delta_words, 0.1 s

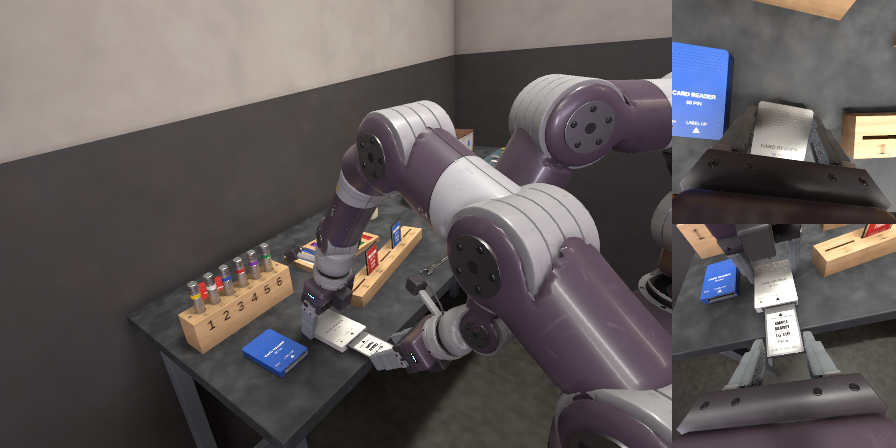R 34 509 558, -58 62 53, 68 1 73, 53. L -90 510 666, -26 94 24, 67 0 74, 71. Base. Camera 531, -5 41 91, 99 12 0

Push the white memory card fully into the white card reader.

R left 9 away 9 close 10 L down 6 near 1 close 10 B500500500
